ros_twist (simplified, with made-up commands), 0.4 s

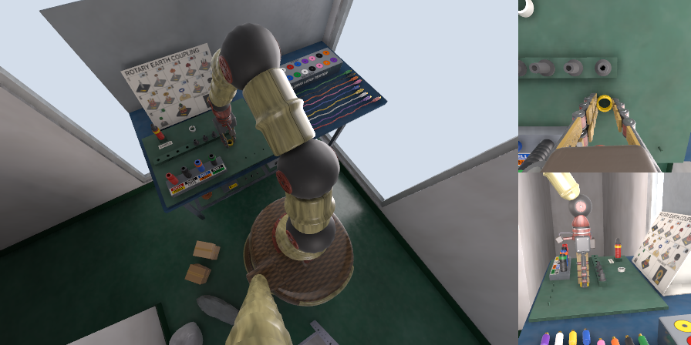R 594 22 895, 0 0 -100, 4 -100 0, 30. Camera 32 163 1737, 36 -20 -91, -48 -88 0

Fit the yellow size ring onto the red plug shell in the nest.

twist: {linear: {x: 0.000, y: 0.004, z: 0.043}, angular: {x: 0.00, y: 0.00, z: 0.00}}
gripper: {position: 0.021}
